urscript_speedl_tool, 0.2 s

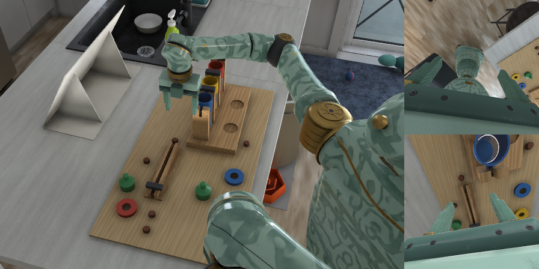R -58 885 976, 0 100 1, 97 0 -25, 70. L 47 686 306, 0 100 0, -40 0 92, 110. Base. Camera 1983, 0 71 70, 100 0 0

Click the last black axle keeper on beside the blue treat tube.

speedl(in_tool([-0.214, -0.037, 0.093, 0.00, 0.00, 0.00]), a=5) # right
rq_move(93) # right
speedl(in_tool([0.000, 0.000, 0.000, 0.00, 0.00, 0.00]), a=5) # left
rq_move(0) # left
set_base([0.000, 0.000, 0.00])
